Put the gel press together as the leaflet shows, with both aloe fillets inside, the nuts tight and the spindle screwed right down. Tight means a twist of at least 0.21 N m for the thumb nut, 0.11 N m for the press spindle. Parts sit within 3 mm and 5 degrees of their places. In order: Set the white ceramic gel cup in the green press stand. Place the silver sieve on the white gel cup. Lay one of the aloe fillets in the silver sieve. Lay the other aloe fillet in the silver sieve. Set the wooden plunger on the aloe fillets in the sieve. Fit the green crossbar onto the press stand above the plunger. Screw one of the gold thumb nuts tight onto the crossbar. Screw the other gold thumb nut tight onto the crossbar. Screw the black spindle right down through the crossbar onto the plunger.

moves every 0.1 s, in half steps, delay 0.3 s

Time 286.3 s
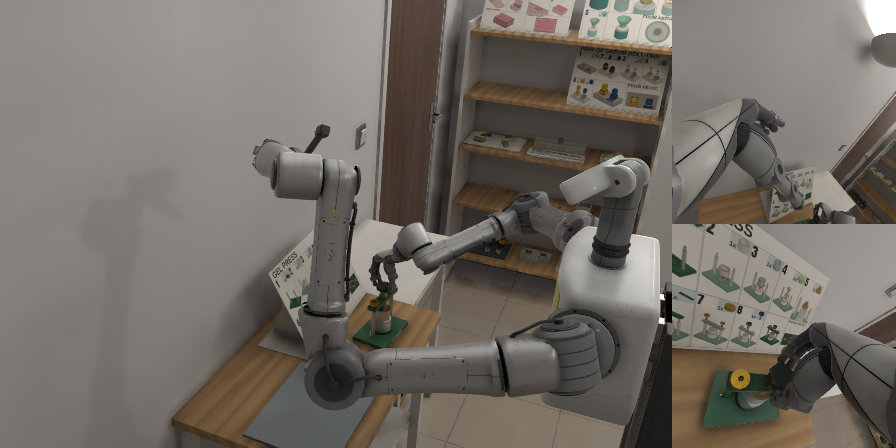C526 R544771694501600501439500579045t514520634i526581635m506581635r489546562e647701682 L485623565539545580585516450103t509510633i525388635m507387635r489387631e507688483

R500494500498422502500r500499504
R502492502498434502500
R502494500500442502500m501501500
R500492498500460502500r500500501
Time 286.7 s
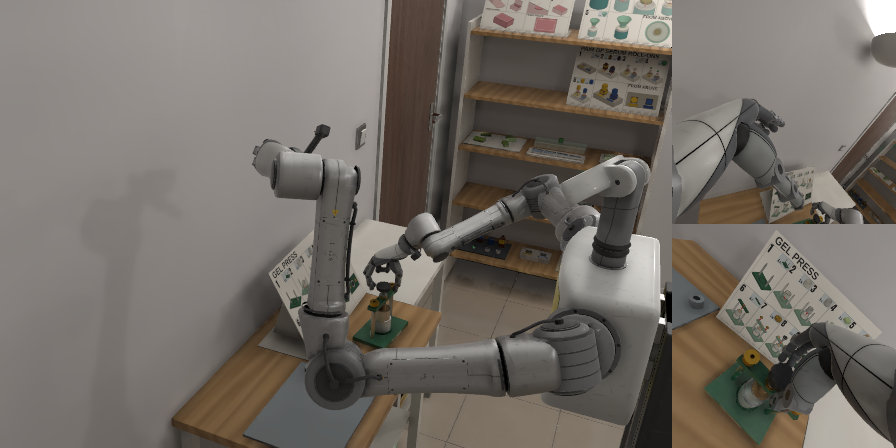C526 R544772694502600501402501522052t513516634i526585635m506585635r489544569e651688684 L485623565539545580585516450103t509510633i525388635m507387635r489387631e507688483

R501494494498480500500
hold
R501496496500500500500
Re488500500
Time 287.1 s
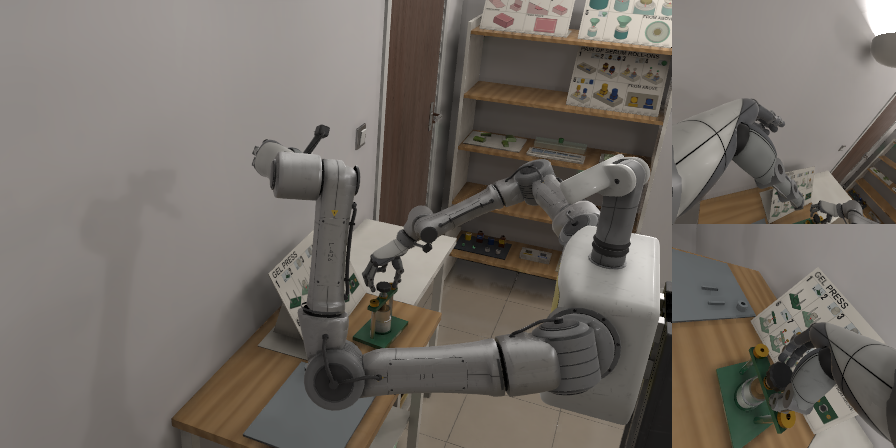C526 R544771694500600501402500481053t513516634i526585635m507585635r489544571e646680684 L485623565539545580585516450103t509510633i525388635m507387635r489387631e507688483

hold
hold
hold
hold
